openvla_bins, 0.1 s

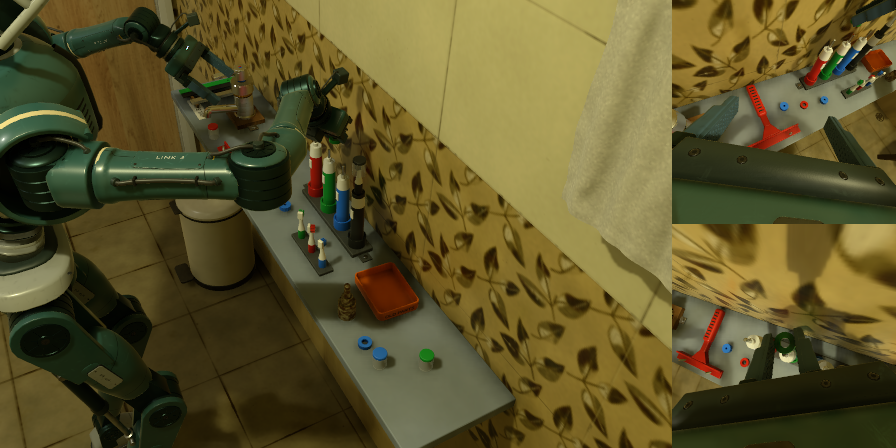R -1 -188 1388, 31 22 93, 86 36 -37, 26. L -262 -316 1506, 76 54 36, -13 67 -73, 110. Camera 1003, 0 -74 -67

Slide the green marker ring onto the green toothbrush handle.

126 129 128 128 128 128 0 128 128 128 128 128 128 255
